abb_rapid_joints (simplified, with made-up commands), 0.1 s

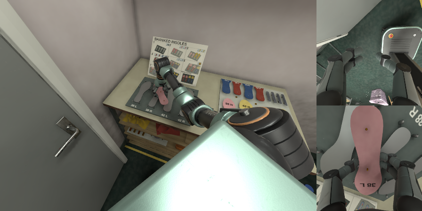R joints 34 21 70 18 -105 -78, 575 -401 896, 0 0 -100, 34 94 0, 47, tips 0 -32 145, 12 31 146, -12 32 147. L joints -38 9 128 0 -91 89, 209 292 773, -3 12 -99, -11 -99 -12, 30, tips 0 24 145, 12 -23 147, -12 -23 147. Torso joints 758. Base. Head -36 52. Camera 119 -41 1512, 49 -36 -79, -59 -81 1
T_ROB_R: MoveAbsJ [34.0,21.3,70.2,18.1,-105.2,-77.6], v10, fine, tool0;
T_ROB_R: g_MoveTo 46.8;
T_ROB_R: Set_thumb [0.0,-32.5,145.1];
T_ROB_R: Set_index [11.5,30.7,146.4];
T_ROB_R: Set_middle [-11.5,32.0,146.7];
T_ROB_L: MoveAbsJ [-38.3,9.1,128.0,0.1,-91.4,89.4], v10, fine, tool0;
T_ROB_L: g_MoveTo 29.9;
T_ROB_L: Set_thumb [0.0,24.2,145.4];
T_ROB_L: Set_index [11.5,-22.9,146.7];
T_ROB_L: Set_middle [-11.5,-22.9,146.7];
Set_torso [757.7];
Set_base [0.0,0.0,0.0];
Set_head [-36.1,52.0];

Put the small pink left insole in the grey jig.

T_ROB_R: MoveAbsJ [33.7,21.6,70.6,18.5,-105.2,-77.5], v500, fine, tool0;
T_ROB_R: g_MoveTo 32.0;
T_ROB_R: Set_thumb [0.0,-21.8,142.5];
T_ROB_R: Set_index [11.5,22.8,145.2];
T_ROB_R: Set_middle [-11.5,23.4,144.9];
T_ROB_L: MoveAbsJ [-38.5,8.8,128.2,-0.2,-91.4,89.3], v300, fine, tool0;
T_ROB_L: Set_thumb [0.0,23.7,144.9];
T_ROB_L: Set_index [11.5,-23.3,146.2];
T_ROB_L: Set_middle [-11.5,-23.3,146.2];
Set_base [25.0,28.3,4.3];
